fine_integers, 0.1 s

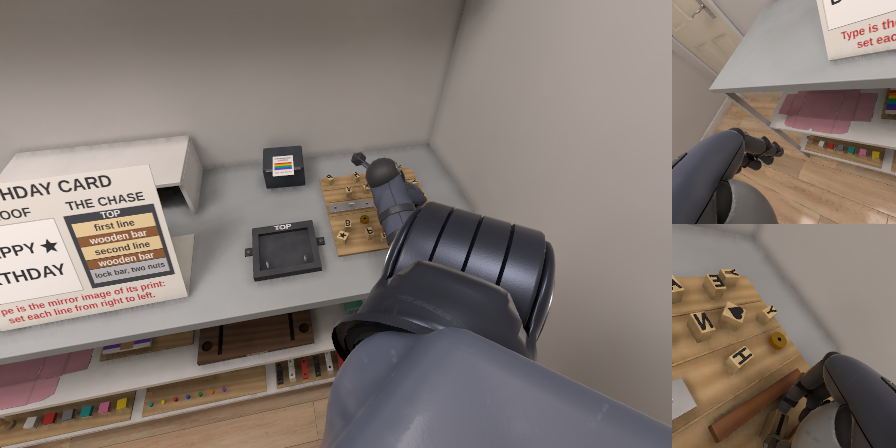R 232 -666 33, 0 0 -100, -39 -92 -1, 11, tips 15 28 124, 16 63 126, 7 44 70, -9 40 62, -21 39 55. L 611 227 99, 0 0 -100, -100 0 0, 96, tips 15 12 123, 21 -106 124, 4 -106 125, -13 -107 122, -28 -104 102. Base. Head -60 48. Camera 89 -68 653, 33 -58 -75, -87 -50 0
23249,-66582,3269,-30744,6236,-45,1088,1519,2795,12440,1569,6341,12569,655,4425,7018,-940,3974,6174,-2056,3948,5545,61093,22748,9928,22222,-22205,-11,9600,1505,1197,12309,2110,-10564,12424,399,-10617,12530,-1255,-10691,12154,-2815,-10436,10223,0,0,0,-10527,8422

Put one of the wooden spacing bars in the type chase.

23247,-66586,3273,-30745,6236,-46,0,1616,4009,12144,1734,5180,12257,655,4425,6718,-940,3974,5874,-2056,3948,5345,61092,22748,9931,22223,-22206,-10,9600,1502,1195,12310,2112,-10562,12425,399,-10616,12531,-1257,-10692,12153,-2816,-10434,10224,1,0,-1,-10515,8423
